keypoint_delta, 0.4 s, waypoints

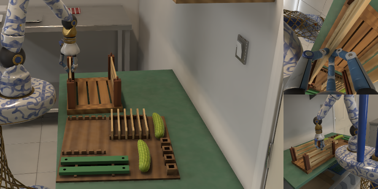R -337 800 1935, -2 100 1, 99 2 16, 2, tips 0 -12 146, 5 6 143, -5 6 143. Base. Camera 956, 1 43 90, 100 -2 0

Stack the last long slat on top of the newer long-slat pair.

R500505500486499498515500503t500523486i477485481m522485481 B500500500
